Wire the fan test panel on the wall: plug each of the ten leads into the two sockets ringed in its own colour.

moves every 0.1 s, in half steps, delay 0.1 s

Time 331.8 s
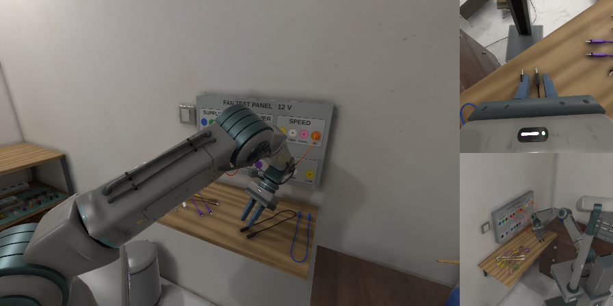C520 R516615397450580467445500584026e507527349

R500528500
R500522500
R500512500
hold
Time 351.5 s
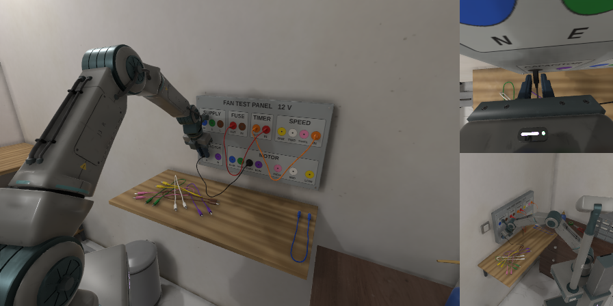C520 R475585476522586545590500457018e440499372

R498490495
R494478489
R490458477
R485440466
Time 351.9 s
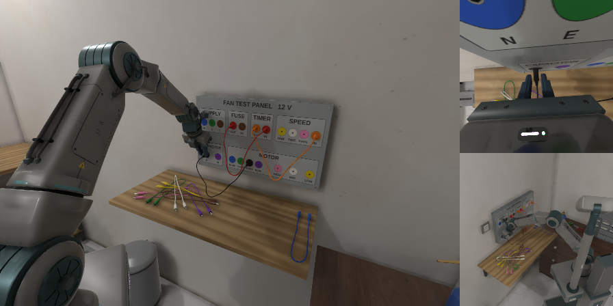C520 R475582474522586545590500457018e440498371

R480430458
R475432449
R469446432499504502500
R461464412498510506500
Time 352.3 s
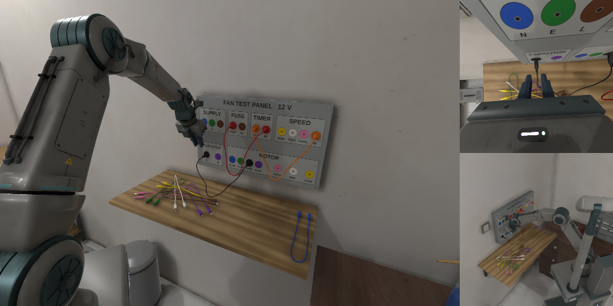C520 R470568465522586545590500457018e437489361

R456488397494526510500
R456514393489544517508
R465542403486566525500
R474560417484582526500
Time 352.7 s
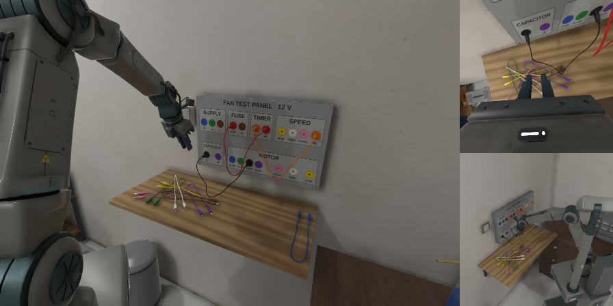C520 R461568444523590536578506437026e431480346

R483570433482590523500
R484574442482592519500
R485572445482594512500
R486570443483594506500
